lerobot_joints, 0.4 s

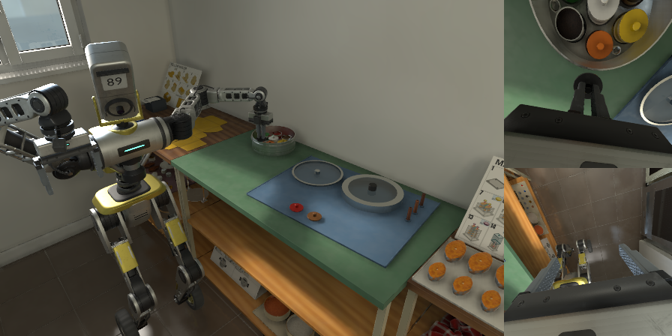R joints -22 140 50 87 -44 104 -145, 386 -254 1202, 0 0 -100, 0 -100 0, 110. L joints 83 136 -82 96 -84 92 70, 63 640 941, 1 0 -100, 94 34 0, 12. Torso joints 357. Base. Camera 1252 -377 1641, -68 54 -49, 64 77 -4
{"right_j1.pos": -22.4, "right_j2.pos": 140.2, "right_j3.pos": 50.2, "right_j4.pos": 87.1, "right_j5.pos": -43.8, "right_j6.pos": 104.3, "right_j7.pos": -144.9, "right_grip.pos": 100, "left_j1.pos": 82.6, "left_j2.pos": 136.1, "left_j3.pos": -82.5, "left_j4.pos": 96.4, "left_j5.pos": -84.1, "left_j6.pos": 91.6, "left_j7.pos": 70.5, "left_grip.pos": 11, "t1.pos": 356.7, "forward.pos": 0.0, "left.pos": 0.0, "turn_left.pos": 0.0}

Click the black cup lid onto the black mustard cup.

{"right_j1.pos": -22.4, "right_j2.pos": 140.1, "right_j3.pos": 50.2, "right_j4.pos": 87.3, "right_j5.pos": -43.9, "right_j6.pos": 104.2, "right_j7.pos": -144.8, "right_grip.pos": 100, "left_j1.pos": 83.2, "left_j2.pos": 135.8, "left_j3.pos": -84.1, "left_j4.pos": 78.5, "left_j5.pos": -85.4, "left_j6.pos": 92.0, "left_j7.pos": 52.8, "left_grip.pos": 6, "t1.pos": 357.2, "forward.pos": 0.0, "left.pos": 0.0, "turn_left.pos": 0.0}
